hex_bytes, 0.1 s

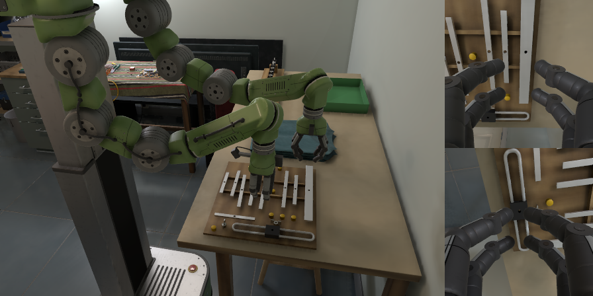R 87 656 770, 0 100 0, 32 0 95, 10, tips 18 -13 147, 18 13 147, -18 13 147, -18 -13 147. L 257 655 951, 0 100 0, 97 0 -23, 31, tips 18 24 147, 18 -23 146, -18 -23 146, -18 23 146. Base. Camera 827, -2 54 84, 100 4 0

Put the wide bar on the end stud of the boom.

7FD7FB802800800800EAC8008008008008008008008008008008008007FB803801800800800BEE80080080080080080080080080080080080083A775801
